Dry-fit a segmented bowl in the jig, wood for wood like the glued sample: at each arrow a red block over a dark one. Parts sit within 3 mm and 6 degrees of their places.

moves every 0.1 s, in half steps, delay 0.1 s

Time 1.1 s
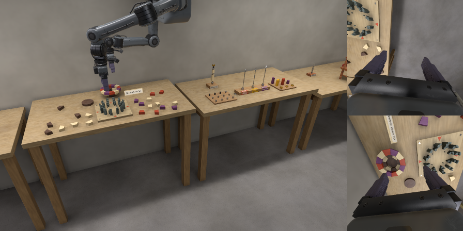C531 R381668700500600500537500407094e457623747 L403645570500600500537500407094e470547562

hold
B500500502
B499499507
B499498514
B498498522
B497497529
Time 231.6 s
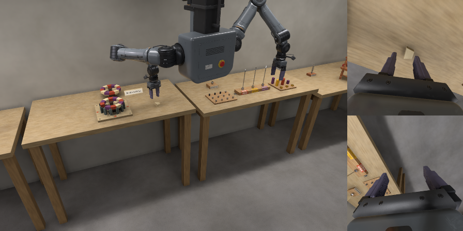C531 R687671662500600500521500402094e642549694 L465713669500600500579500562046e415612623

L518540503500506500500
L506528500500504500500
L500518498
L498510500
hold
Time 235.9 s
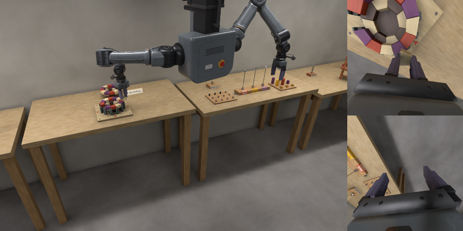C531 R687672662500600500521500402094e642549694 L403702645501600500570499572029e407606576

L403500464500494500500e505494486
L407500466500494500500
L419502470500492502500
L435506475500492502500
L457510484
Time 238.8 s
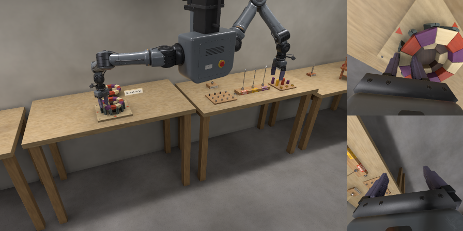C531 R687672662500600500521500402094e642549694 L374712634500600500563500578035e407609578

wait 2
L500486500
L496472496500498500540
L479468477500492500540
L462472454500484500540
L449476434500474500540
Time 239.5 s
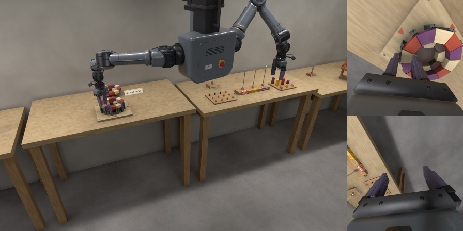C531 R687671662500600500521500402094e642549694 L371707631500600500559499581035e408607573

L439482421498468500540
L435484419498468500540
L435484419500468500532
L433486419500468502500
L433486419500468500500e500494506
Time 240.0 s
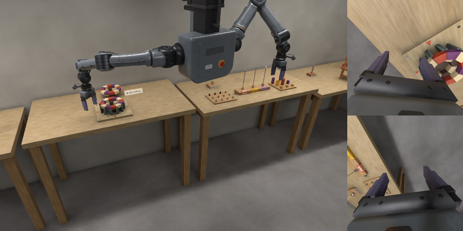C531 R687672662500600500521500402094e642549694 L354702609500600500532500595094e409608567

L437486421500468500500
L439484427500468502500
L447490434498468500500
L456492446498468500500
L468492463498474502500
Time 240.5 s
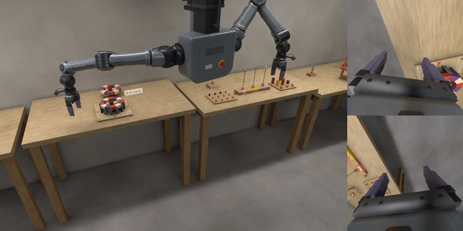C531 R687672662500600500521500402094e642549694 L338698589501600500502500600094e407609577

L479496471500482500500
L487498481500490500500
L492498494
hold
hold
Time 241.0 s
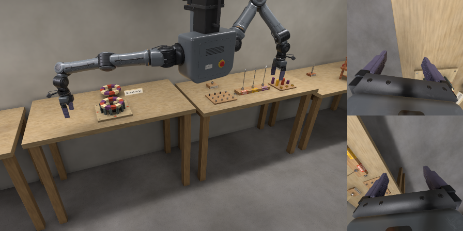C531 R687672662500600500521500402094e642549694 L333697583500600500490500599094e407612584

hold
hold
hold
hold
hold
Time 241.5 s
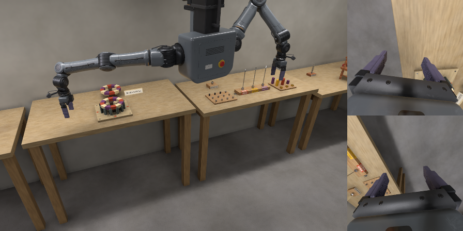C531 R687672662500600500521500402094e642549694 L333697583500600500490500599094e407612584

hold
hold
hold
hold
hold
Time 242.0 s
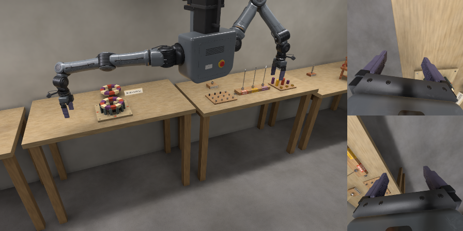C531 R687672662500600500521500402094e642549694 L333697583500600500490500599094e407612584

done
